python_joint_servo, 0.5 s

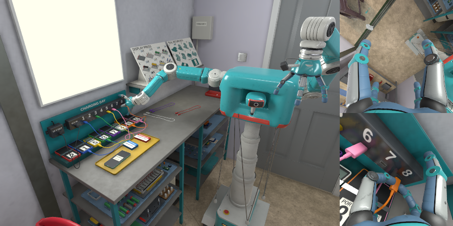R joints 51 93 -81 78 -144 71 25, 367 -837 160, -1 -90 -43, -100 1 0, 10, tips 0 -11 112, 76 0 121, 0 13 112, -76 0 121. L joints 127 36 -104 32 -52 113 -68, 538 220 487, 0 -1 -100, 0 -100 1, 126, tips 0 73 123, 73 0 123, 0 -73 123, -73 0 123. Torso joints 515. Base. Camera 1344 216 741, -76 -50 -42, -55 84 -2
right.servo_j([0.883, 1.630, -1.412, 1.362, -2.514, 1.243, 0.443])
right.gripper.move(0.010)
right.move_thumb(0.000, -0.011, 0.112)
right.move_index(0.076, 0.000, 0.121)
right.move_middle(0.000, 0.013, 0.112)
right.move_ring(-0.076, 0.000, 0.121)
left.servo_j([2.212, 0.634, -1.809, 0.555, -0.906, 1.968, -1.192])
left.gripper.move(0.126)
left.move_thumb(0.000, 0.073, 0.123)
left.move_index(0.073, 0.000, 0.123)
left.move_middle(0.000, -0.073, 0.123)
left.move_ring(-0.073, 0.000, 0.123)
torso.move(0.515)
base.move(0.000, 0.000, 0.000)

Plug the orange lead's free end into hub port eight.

right.servo_j([0.878, 1.622, -1.413, 1.320, -2.512, 1.216, 0.429])
right.gripper.move(0.000)
right.move_thumb(0.000, 0.014, 0.084)
right.move_index(0.075, 0.000, 0.122)
right.move_middle(0.000, -0.020, 0.069)
right.move_ring(-0.075, 0.000, 0.121)
left.servo_j([2.212, 0.627, -1.809, 0.547, -0.907, 1.970, -1.193])
